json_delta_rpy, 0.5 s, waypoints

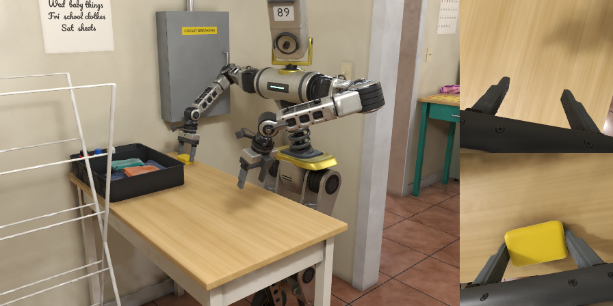R 230 -504 29, 22 1 -97, 8 -100 1, 82. L 421 218 156, 2 -35 -94, -100 -6 0, 80. Base. Camera 1256 1225 631, -57 -77 -28, -80 60 -1

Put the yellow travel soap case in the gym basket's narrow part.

{"right": {"position": {"x": 1.3, "y": 0.3, "z": 23.0}, "rotation": {"roll": 0.4, "pitch": -0.2, "yaw": -0.5}, "grip": 0.72}, "left": {"position": {"x": 0.0, "y": -0.2, "z": -0.6}}}
